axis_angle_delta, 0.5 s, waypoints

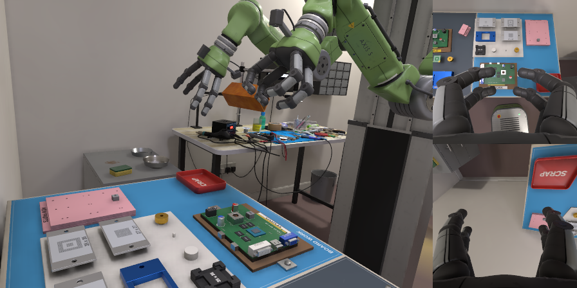R 506 -285 217, 41 -33 -85, 18 94 -28, 126, tips 18 -74 147, 18 74 147, -18 74 147, -18 -74 147. L 547 31 241, 58 -6 -81, -10 -99 0, 34, tips 18 27 131, 18 -22 131, -18 -22 131, -18 22 131. Base. Camera 948 415 289, -60 -77 -23, -80 60 7

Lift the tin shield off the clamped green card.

right position: 2.1 4.2 2.3; rotation: -0.48 0.17 0.86 59.4; middle: 0.0 0.0 0.0; ring: 0.0 0.0 0.0
left position: 2.4 0.7 3.2; rotation: -0.10 -0.99 0.13 8.8; gripper: 2.5; thumb: 0.0 -0.6 0.0; index: 0.0 0.3 -0.2; middle: 0.0 0.3 -0.2; ring: 0.0 -0.3 -0.2
base: 0.0 0.0 0.0
